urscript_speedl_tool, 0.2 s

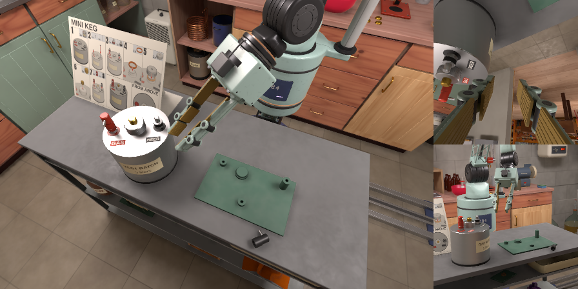R -78 416 317, -66 67 -35, 45 -2 -89, 44. Camera 671, 1 82 57, 100 -1 0

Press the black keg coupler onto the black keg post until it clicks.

speedl(in_tool([0.114, 0.202, -0.060, -0.05, -0.08, -0.05]), a=5)
rq_move(186)
